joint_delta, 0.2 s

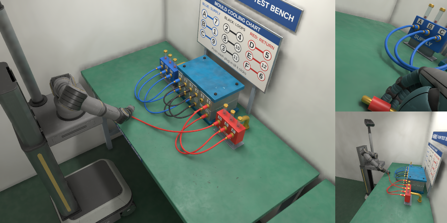R joints 99 58 46 133 22 21 -101, 319 -73 13, -4 40 -91, 92 37 13, 11, tips 14 29 103, 20 54 105, 5 53 104. Torso joints 593. Base. Camera -103 -1126 1190, 38 58 -72, 83 -55 0

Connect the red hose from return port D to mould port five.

R508489508508504502504489t502514495i498490497m500494498 B500500500
